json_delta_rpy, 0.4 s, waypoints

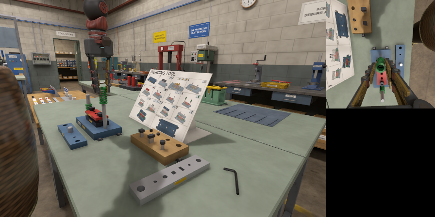R 468 39 1081, 1 0 -100, -96 27 -1, 30. Base. Camera 58 -518 1178, 81 53 -26, 55 -83 2

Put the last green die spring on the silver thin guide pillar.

{"arm": {"position": {"x": 0.4, "y": 0.6, "z": -6.2}, "rotation": {"roll": 0.0, "pitch": -0.1, "yaw": 0.0}, "grip": 0.16}}
